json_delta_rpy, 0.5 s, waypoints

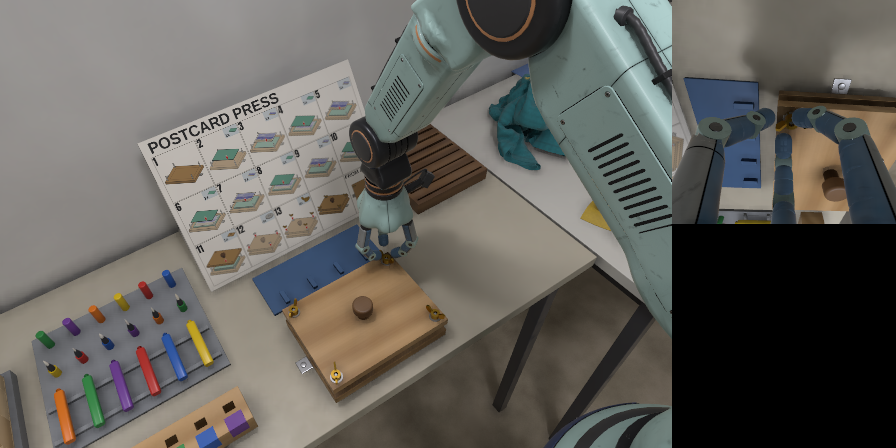R 496 70 857, -1 0 -100, -94 34 1, 20, tips 0 -19 147, 16 9 146, -16 9 146. Base. Camera 0 334 1559, 63 -22 -75, -42 -90 -8

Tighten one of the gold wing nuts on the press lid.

{"arm": {"position": {"x": -1.7, "y": -3.6, "z": -6.0}, "rotation": {"roll": 0.0, "pitch": 0.1, "yaw": -29.8}, "grip": 0.15, "thumb": {"thumb_x": 0.0, "thumb_y": -0.1, "thumb_z": 0.0}, "index": {"index_x": 0.4, "index_y": 0.3, "index_z": 0.2}, "middle": {"middle_x": -0.4, "middle_y": 0.3, "middle_z": 0.2}}, "base": {"forward": 0.8, "left": 0.1, "turn_left": 0.0}}
